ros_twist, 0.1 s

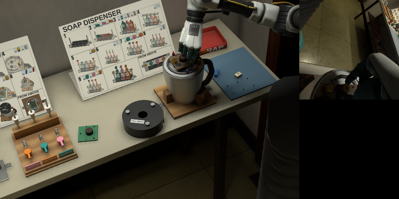R 419 -337 1003, 20 1 -98, -10 99 -1, 7, tips 17 31 124, 16 63 125, 6 44 66, -10 40 58, -22 39 53. Base. Camera 206 1011 2150, 19 -69 -70, -98 -20 -7

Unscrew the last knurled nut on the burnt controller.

twist: {linear: {x: -0.007, y: 0.002, z: 0.005}, angular: {x: 0.02, y: 0.01, z: -1.68}}
gripper: {position: 0.008}
thumb: {thumb_x: 0.000, thumb_y: 0.000, thumb_z: 0.000}
index: {index_x: 0.000, index_y: 0.000, index_z: 0.000}
middle: {middle_x: 0.000, middle_y: 0.000, middle_z: 0.000}
ring: {ring_x: 0.000, ring_y: 0.000, ring_z: 0.000}
little: {little_x: 0.000, little_y: 0.000, little_z: 0.000}
cmd_vel: {linear: {x: 0.000, y: 0.000}, angular: {z: 0.00}}
